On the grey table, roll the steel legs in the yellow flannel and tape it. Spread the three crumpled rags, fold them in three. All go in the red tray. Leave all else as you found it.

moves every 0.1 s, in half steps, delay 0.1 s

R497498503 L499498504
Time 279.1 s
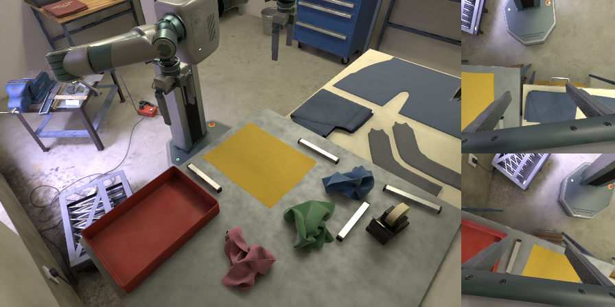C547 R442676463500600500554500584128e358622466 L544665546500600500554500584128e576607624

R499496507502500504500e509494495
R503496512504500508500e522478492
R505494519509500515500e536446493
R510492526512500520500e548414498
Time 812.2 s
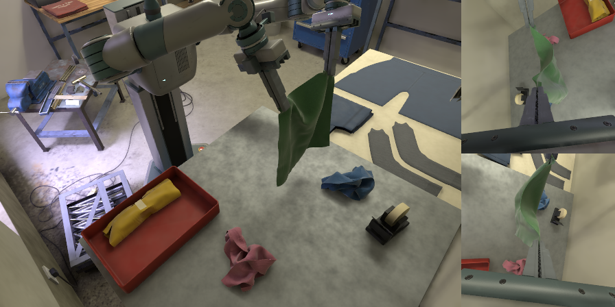C547 R526625400542589483564458436002e416592416 L562625437490578439436542564002e559617550

hold
hold
hold
hold
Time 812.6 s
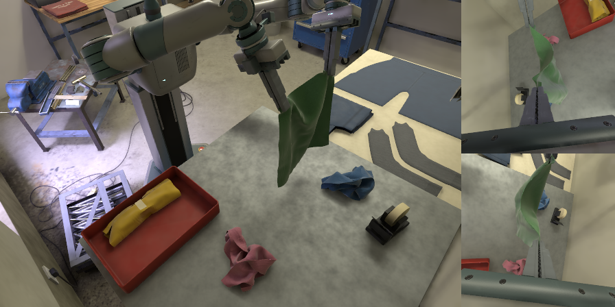C547 R526625400542589483564458436002e416592416 L562625437490578439436542564002e559617550

hold
hold
hold
hold
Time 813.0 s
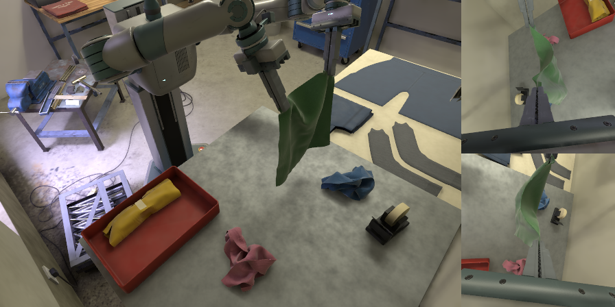C547 R526625400542589483564458436002e416592416 L562625437490578439436542564002e559617550

hold
hold
hold
hold
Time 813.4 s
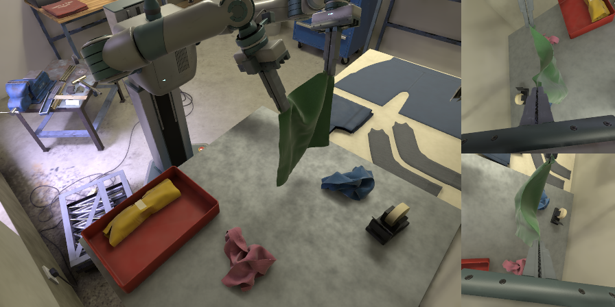C547 R526625400542589483564458436002e416592416 L562625437490578439436542564002e559617550

hold
hold
hold
hold
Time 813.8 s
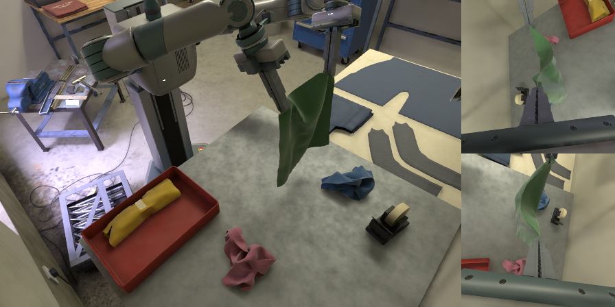C547 R526625400542589483564458436002e416592416 L562625437490578439436542564002e559617550

hold
hold
hold
hold
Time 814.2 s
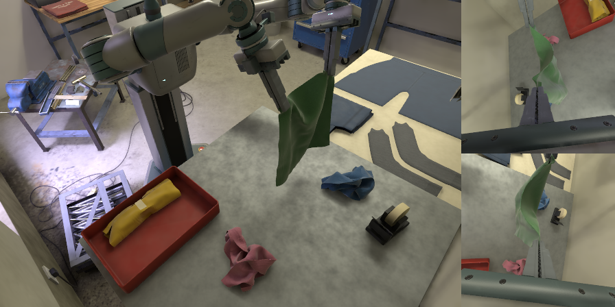C547 R526625400542589483564458436002e416592416 L562625437490578439436542564002e559617550

hold
R497498500
R498500496 L498500496
R497502488 L498502490
R496506479 L499506482
R497510469 L500510474
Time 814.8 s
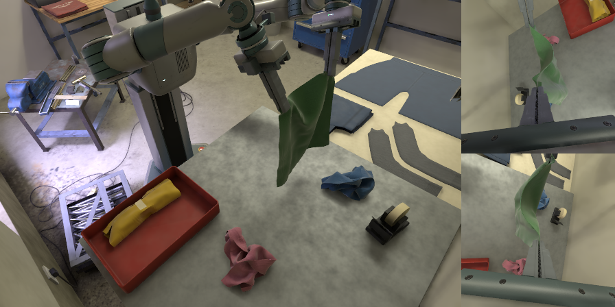C547 R526626399542589483564458436002e417592416 L563625435490578439436542564002e559617548

R496512466 L499512469
R496512463 L501512467
R496510463 L501510467500500497500
R496510463 L499510469
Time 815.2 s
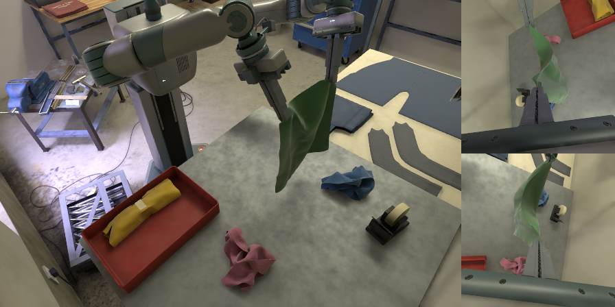C547 R526628393542589483564458436002e417595414 L563628430490578439436542564002e557618544

R496510466 L499510469
R498512465 L499512469
R498512465 L501512467
R498512465497500500500 L502512468
